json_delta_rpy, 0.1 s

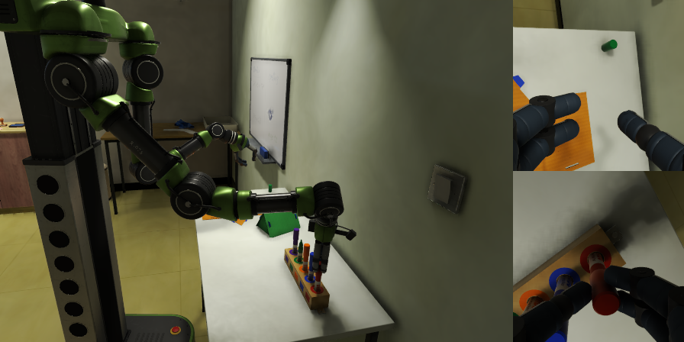R 688 -230 890, -4 -10 -99, -31 -95 11, 11, tips 0 -13 143, 12 13 145, -12 17 147. L 477 471 980, 41 35 -84, 90 -2 43, 29, tips 0 24 145, 12 -22 146, -12 -22 146. Base. Camera 469 -1006 1458, 3 94 -34, 100 -2 3

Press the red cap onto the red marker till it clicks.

{"right": {"position": {"x": 0.3, "y": -0.1, "z": -0.3}, "grip": 0.13, "thumb": {"thumb_x": 0.0, "thumb_y": -1.9, "thumb_z": 0.1}, "index": {"index_x": 0.0, "index_y": 1.7, "index_z": 0.0}, "middle": {"middle_x": 0.0, "middle_y": 1.2, "middle_z": 0.2}}, "left": {"position": {"x": 0.4, "y": 0.1, "z": -0.2}}}
